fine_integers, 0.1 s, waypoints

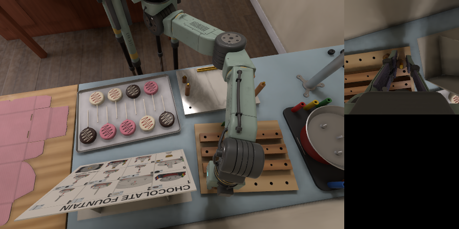R 889 -193 115, 16 -13 -98, -62 -79 0, 21. Base. Camera 832 -292 694, -36 18 -92, 52 85 -4
88894,-19316,11454,28920,-9972,3001,2063,0,0,0

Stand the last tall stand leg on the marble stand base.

88296,-19083,15103,28916,-9965,2983,9,5,16,0
